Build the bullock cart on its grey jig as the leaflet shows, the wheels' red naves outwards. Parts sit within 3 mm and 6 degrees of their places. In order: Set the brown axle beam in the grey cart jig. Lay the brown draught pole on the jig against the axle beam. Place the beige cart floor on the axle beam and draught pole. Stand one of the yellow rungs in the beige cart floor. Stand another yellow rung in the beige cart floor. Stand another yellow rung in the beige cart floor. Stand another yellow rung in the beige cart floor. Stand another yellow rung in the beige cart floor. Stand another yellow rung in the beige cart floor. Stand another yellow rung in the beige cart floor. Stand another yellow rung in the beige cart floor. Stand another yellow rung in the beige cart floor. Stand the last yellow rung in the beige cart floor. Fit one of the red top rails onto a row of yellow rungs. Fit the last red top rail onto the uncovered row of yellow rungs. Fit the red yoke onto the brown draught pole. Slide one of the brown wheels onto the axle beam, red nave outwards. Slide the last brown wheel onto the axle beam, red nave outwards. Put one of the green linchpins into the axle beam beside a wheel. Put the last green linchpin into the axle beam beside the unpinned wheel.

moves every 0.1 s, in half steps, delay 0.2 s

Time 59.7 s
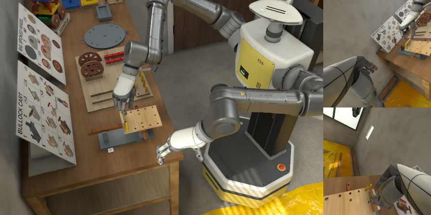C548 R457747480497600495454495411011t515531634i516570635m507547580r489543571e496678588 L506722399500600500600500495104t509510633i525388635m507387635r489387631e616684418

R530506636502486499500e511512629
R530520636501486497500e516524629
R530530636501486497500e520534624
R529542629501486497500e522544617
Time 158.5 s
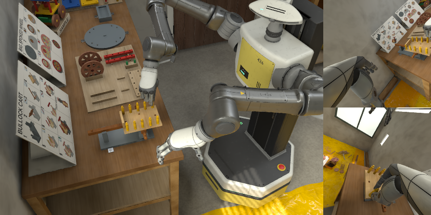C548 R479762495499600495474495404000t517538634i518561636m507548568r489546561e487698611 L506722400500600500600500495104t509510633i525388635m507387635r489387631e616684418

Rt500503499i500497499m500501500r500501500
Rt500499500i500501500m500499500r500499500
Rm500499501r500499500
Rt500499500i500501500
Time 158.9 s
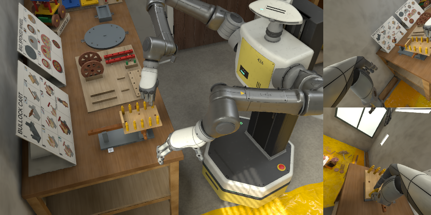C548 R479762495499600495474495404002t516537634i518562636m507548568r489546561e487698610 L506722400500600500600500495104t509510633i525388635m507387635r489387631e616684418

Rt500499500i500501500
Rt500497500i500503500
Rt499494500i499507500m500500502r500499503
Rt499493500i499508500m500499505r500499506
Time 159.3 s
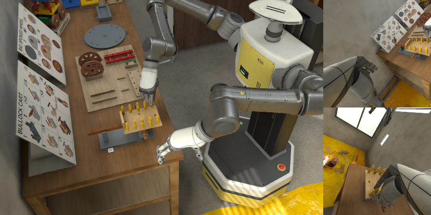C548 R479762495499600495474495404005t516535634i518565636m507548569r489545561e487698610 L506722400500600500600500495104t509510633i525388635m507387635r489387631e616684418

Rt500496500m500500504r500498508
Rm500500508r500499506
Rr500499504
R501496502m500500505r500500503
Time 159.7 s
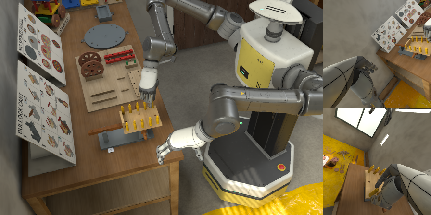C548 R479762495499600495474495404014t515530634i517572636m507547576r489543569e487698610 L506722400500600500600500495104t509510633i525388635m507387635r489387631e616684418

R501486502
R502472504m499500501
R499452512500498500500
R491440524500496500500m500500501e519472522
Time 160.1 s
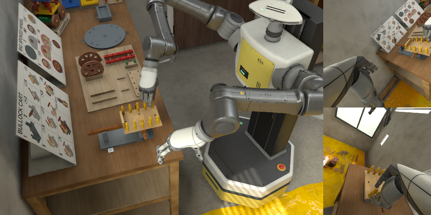C548 R479759495499600495474495404014t515530634i517572636m507547579r489543571e488696611 L506722400500600500600500495104t509510633i525388635m507387635r489387631e616684418

R478442554500492500500e522480545
R467452583500490500500e524496568
R454470608502486499500e524514583
R447490622502484499500e526526587
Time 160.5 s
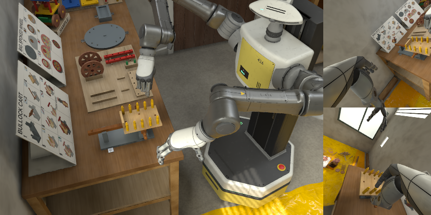C548 R474748506499600494479494402014t515530634i517572636m507547580r489543571e493693621 L506722399500600500600500495104t509510633i525388635m507387635r489387631e616684418

R447506627502480499500e526532583
R447516627502480499500e524534573
R448522624502478499500e521536563
R447528622504478500500e520530550
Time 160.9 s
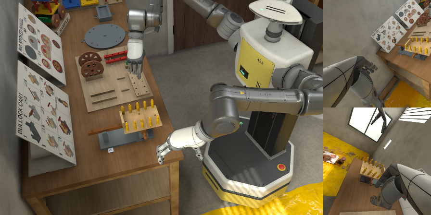C548 R463748531499600494492494400014t515530634i517572636m507547580r489543571e499699640 L506722400500600500600500495104t509510633i525388635m507387635r489387631e615684418

R447534622504476500500e517526538
R449536621504476498500
R450540619502478499500
R448544619502480499500
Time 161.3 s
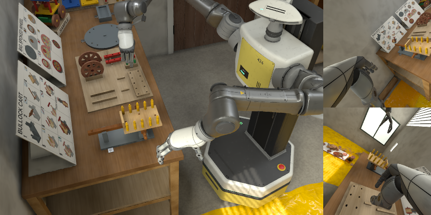C548 R451756560500600495511495401014t515530634i517572636m507547580r489543571e504705650 L506722400500600500600500495104t509510633i525388635m507387635r489387631e615684418

R448548619504480500500
R450550619504482500500e492520501
R453554615504484500500e488522497
R457556605502486499500e483524490
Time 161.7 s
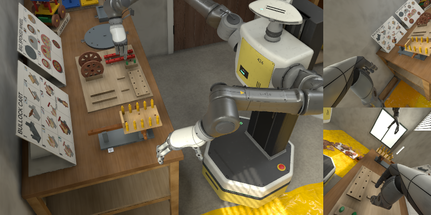C548 R441764581500600495523496403014t515530634i517572636m507547580r489543571e505710654 L506722400500600500600500495104t509510633i525388635m507387635r489387631e615684418

R467556583502490499500e482524488
R477548556504494500500e484518488
R491534528
R500522509
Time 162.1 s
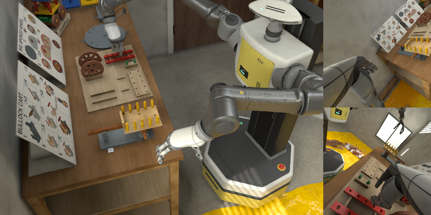C548 R434776599501600496530496405014t515530634i517572636m507547580r489543571e502714653 L506722400500600500600500495104t509510633i525388635m507387635r489387631e615684418

R503510501
hold
hold
hold
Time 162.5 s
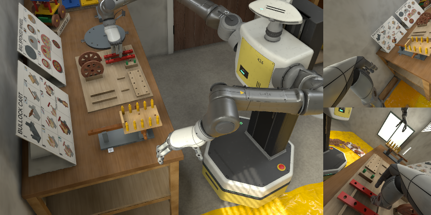C548 R433779600501600497530497405014t515530634i517572636m507547580r489543571e502715653 L506722400500600500600500495104t509510633i525388635m507387635r489387631e616684418

hold
hold
R503496497
hold
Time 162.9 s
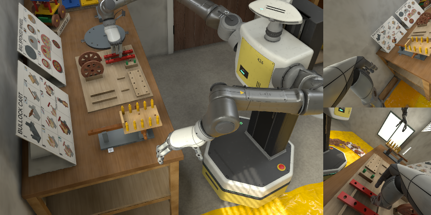C548 R433779600501600497530497405014t515530634i517572636m507547580r489543571e502715653 L506722400500600500600500495104t509510633i525388635m507387635r489387631e616684418

hold
hold
R502508499498500501500
R502520499
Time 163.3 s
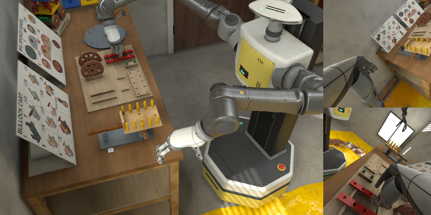C548 R433779600501600497530497405014t515530634i517572636m507547580r489543571e502715653 L506722400500600500600500495104t509510633i525388635m507387635r489387631e616684418

R502528499
R504528498
R504524498
R502518499
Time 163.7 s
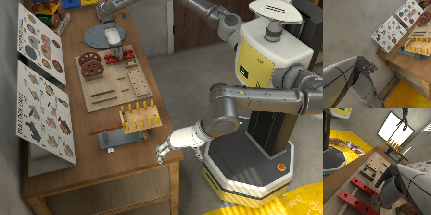C548 R433784600501600496530496405014t515530634i517572636m507547580r489543571e501717652 L506722400500600500600500495104t509510633i525388635m507387635r489387631e616684418

hold
hold
hold
Rt500502500i499497500
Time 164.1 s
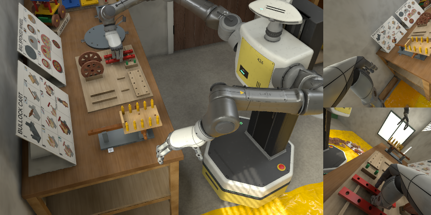C548 R433787600501600496530496405014t515530634i517572636m507547580r489543571e501718652 L506722400500600500600500495104t509510633i525388635m507387635r489387631e616684418

Rt501505500i500494500
Ri500493500
Rt501505500i501493499
Rt501504500i501493499
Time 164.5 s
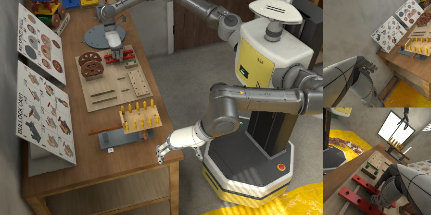C548 R433787600501600496530496405007t516534634i517567636m507547580r489543571e501718652 L506722400500600500600500495104t509510633i525388635m507387635r489387631e616684418

Rt500502500i500497500
Rt501514495i502485495m500500499r500500499
Rt503528488i505472487m500500496r500500497
Rt505539480i508462478
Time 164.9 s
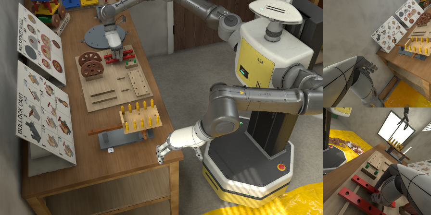C548 R433787600501600496530496405004t516536634i517564636m507547580r489543571e501718652 L506722400500600500600500495104t509510633i525388635m507387635r489387631e616684418

R504486498t505538481m500500496r500500497
R505472496t505538481i508463479m500500497r500500497
R506454484t505537482m500500497r500500497
R511440466t505537481m500500497r500500497
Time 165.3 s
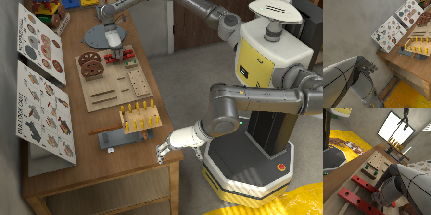C548 R433784599501600496530496405001t516537634i517562635m507547575r489544567e501717653 L506722400500600500600500495104t509510633i525388635m507387635r489387631e616684418

R521432434t505537481m500500497r500501497e499474487
R529432404t505538481m500500497r500501497e496472480
R536436383498502501500t504537482m500500497r500501497e489476474
R539444375t504537482m500500497
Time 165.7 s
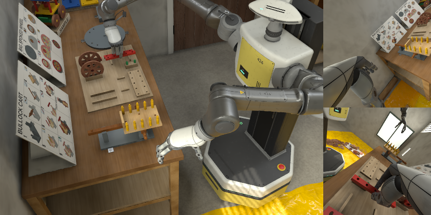C548 R437771586500600497530497405001t516537634i517562635m507547572r489544563e501712651 L506722400500600500600500495104t509510633i525388635m507387635r489387631e615684418

R540452373499502503500t504537481m500501497r500501498
R539456371t504537481
R540460368t504537481r500502499e470480443
R540464368496502502500t504537481e469476435
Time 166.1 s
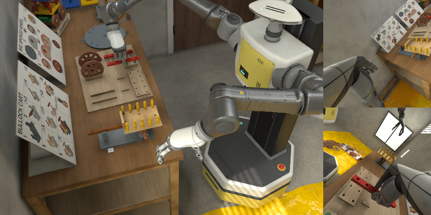C548 R444761560499600497529497404002t516537634i517562635m507548568r489545561e497708644 L506722400500600500600500495104t509510633i525388635m507387635r489387631e615684418

R540466368t504537482e469478431
R540468368497502503500t504537482e468482422
R541470366t504537481e470480413
R541474366t504537481e474478407
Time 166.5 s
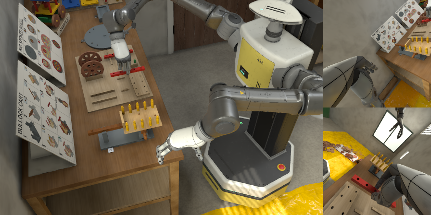C548 R452754532498600496528497404002t516537634i517562635m507548568r489547560e491703629 L506722400500600500600500495104t509510633i525388635m507387635r489387631e616684418

R539476367497502503500t504537481e478478401
R539478367t504537481e482482396
R540482368t504537481e486486390
R538484369498502501500t504537481e493486385
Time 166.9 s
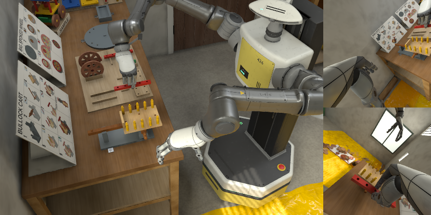C548 R460749503497600496527497404002t516537634i517562635m507548568r489547560e487698609 L506722400500600500600500495104t509510633i525388635m507387635r489387631e616684418

R535490373t504537481e499492384
R535496382497502503500t504537481i508462478e504498391
R528506411t504537481e504504415
R518512442t504537481
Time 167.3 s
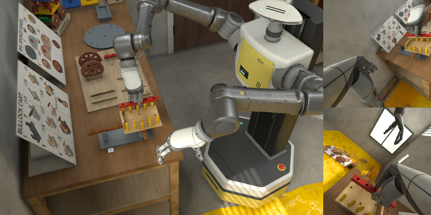C548 R468747476497600496526497404002t516537634i517563635m507548568r489547560e487695585 L506722399500600500600500495104t509510633i525388635m507387635r489387631e616684418

R506520475t504537481
R500524496t504537481
R499520503t504537481
R501512502t504537481
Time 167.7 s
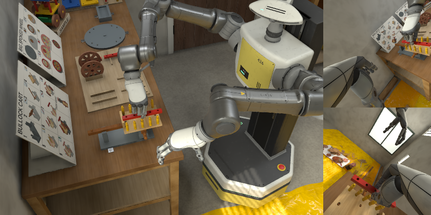C548 R470751468496600495526497403002t516537634i517563635m507548568r489547560e487697578 L506722399500600500600500495104t509510633i525388635m507387635r489387631e616684418

R501504502t504537481
Rt504537481
Rt504537481
Rt504537481
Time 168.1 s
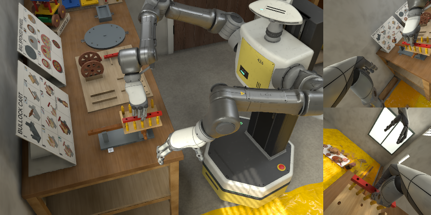C548 R470753468495600495526496403002t516537634i517563635m507548568r489547560e486698578 L506722399500600500600500495104t509510633i525388635m507387635r489387631e616684418

R502500504t504537482
Rt504537482
R500500504497502499500t504537481
R497500508495504498500t504537481
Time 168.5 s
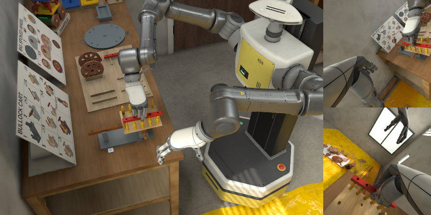C548 R470753468495600495526496403002t516537634i517562635m507548568r489547560e486698579 L506722399500600500600500495104t509510633i525388635m507387635r489387631e616684418

R498502510495504498500t504537481
R501504506t504537482
R501506502t504537482
R501506502t504537482
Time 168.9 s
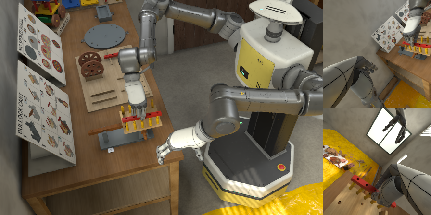C548 R469754469497600492524493403002t516537634i517562635m507548568r489547560e486698581 L506722400500600500600500495104t509510633i525388635m507387635r489387631e616684418

R501506502t504537481
R502504504t504537481
R502506504t504537482
R501506502501500497500t504537482
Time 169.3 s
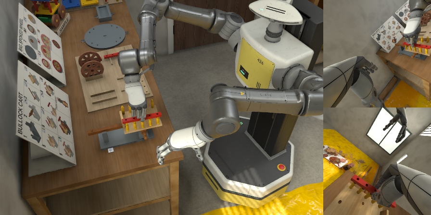C548 R469755468497600492524493403002t516537634i517562635m507548568r489547560e485699581 L506722399500600500600500495104t509510633i525388635m507387635r489387631e616684418

R501508502502500495500t504537482
R499510503501500493500t504537482
R499508503501500493500t504537482
Rt504537482
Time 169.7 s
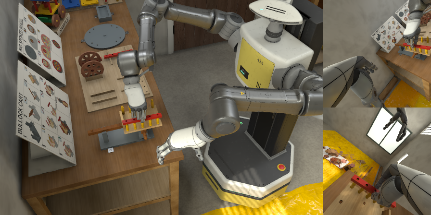C548 R469757468500600493523493403002t516537634i517562635m507548568r489547560e484701580 L506722399500600500600500495104t509510633i525388635m507387635r489387631e616684418

Rt504537482
Rt504537482
Rt504537482
Rt502520493i504479492
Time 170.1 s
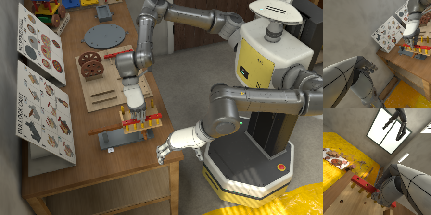C548 R469758468502600494523494403002t516537634i517562635m507548568r489547560e484702580 L506722399500600500600500495104t509510633i525388635m507387635r489387631e616684418

Rt500499500i500499500
Ri499500500
Rt500499500i498500499
Ri499500499
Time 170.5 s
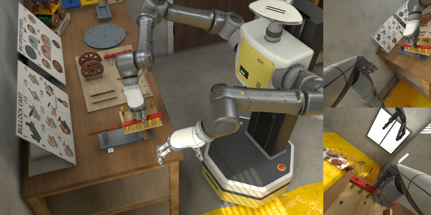C548 R469758468502600494523494403005t516535634i518564636m507548568r489547560e484702580 L506722399500600500600500495104t509510633i525388635m507387635r489387631e616684418

Rt500500499i499501499
Rt499496500i498504500m500500501
Rt499493500i499508500m500500502r500498505
Rm500499508
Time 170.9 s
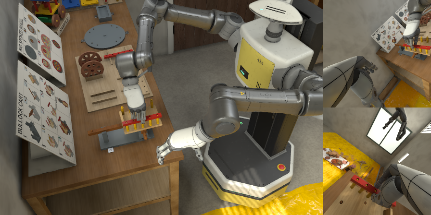C548 R469758468502600494523494403007t516534633i517566635m507548568r489547560e484702580 L506722399500600500600500495104t509510633i525388635m507387635r489387631e616684418

Rt500497500i500503500m500499505r500499506
Rm500497505r500499506
Rt500501500m499498504r500499505
R501492502r500499504e502496490
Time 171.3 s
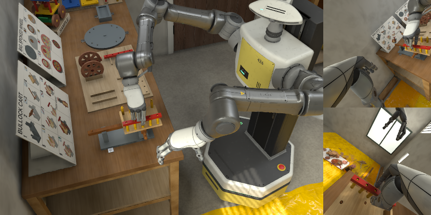C548 R469758468502600494523494403015t515529634i516572636m507547574r489545567e484702580 L506722399500600500600500495104t509510633i525388635m507387635r489387631e616684418

R501480502
R500462509m500501502
R498446521
R490442546
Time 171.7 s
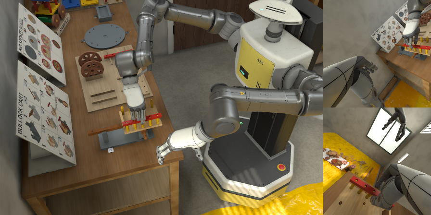C548 R469754469502600494523493403013t515529634i516572636m507545578r489544571e485700580 L506722399500600500600500495104t509510633i525388635m507387635r489387631e616684418

R480446579500498500500m500501502e502484558
R470460610e502490582
R466474629e502500598
R464490636502498499500e504512601
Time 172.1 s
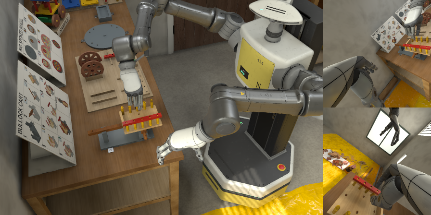C548 R465743483501600493524493403014t515529634i516572636m507546580r489544571e486696593 L506722399500600500600500495104t509510633i525388635m507387635r489387631e616684418

R463502637e507518600
R463510637502498499500e513520597
R463516639502496499500e513524588
R463520639504496498500e520524585
